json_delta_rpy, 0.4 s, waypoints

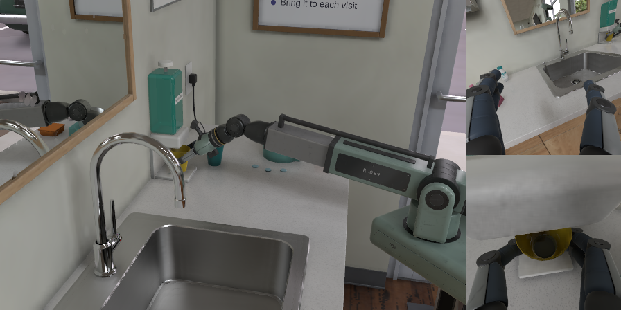R 486 -815 56, 50 -63 -59, -78 -62 0, 43, tips 0 -30 145, 12 30 147, -12 30 146. L 663 203 186, 51 -86 -7, -83 -47 -31, 126, tips 0 75 145, 12 -74 147, -12 -74 147. Camera 1155 544 754, -49 -77 -41, -85 53 2

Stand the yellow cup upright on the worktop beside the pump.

{"right": {"position": {"x": -28.0, "y": 53.5, "z": 2.2}, "rotation": {"roll": 0.0, "pitch": 0.0, "yaw": 1.5}, "grip": 0.22, "thumb": {"thumb_x": 0.0, "thumb_y": 8.5, "thumb_z": -1.9}, "index": {"index_x": 0.0, "index_y": -5.6, "index_z": -1.0}, "middle": {"middle_x": 0.0, "middle_y": -6.7, "middle_z": -1.0}}, "left": {"position": {"x": -0.1, "y": 0.2, "z": 0.0}}}
